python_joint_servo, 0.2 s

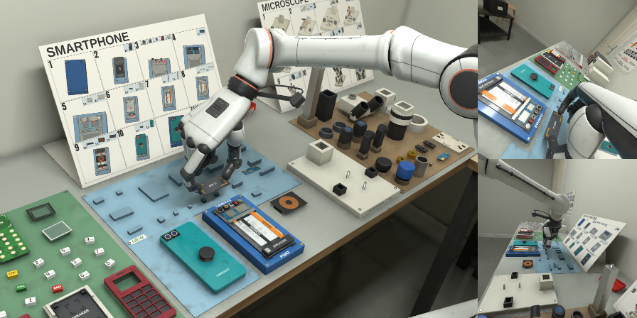R joints -29 32 77 15 83 -119, 536 416 48, -1 -1 -100, -35 94 0, 36, tips 21 28 163, 22 105 165, 9 64 89, -15 61 79, -31 59 72. Torso joints 292. Base. Camera -299 764 740, 74 -36 -57, -36 -93 11
arm.servo_j([-0.503, 0.559, 1.346, 0.263, 1.457, -2.076])
arm.gripper.move(0.036)
arm.move_thumb(0.021, 0.028, 0.163)
arm.move_index(0.022, 0.105, 0.165)
arm.move_middle(0.009, 0.064, 0.089)
arm.move_ring(-0.015, 0.061, 0.079)
arm.move_little(-0.031, 0.059, 0.072)
torso.move(0.292)
base.move(0.000, 0.000, 0.000)

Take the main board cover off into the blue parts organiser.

arm.servo_j([-0.493, 0.662, 1.228, 0.259, 1.469, -2.087])
arm.gripper.move(0.020)
arm.move_thumb(0.021, 0.034, 0.162)
arm.move_index(0.023, 0.099, 0.164)
arm.move_ring(-0.014, 0.060, 0.079)
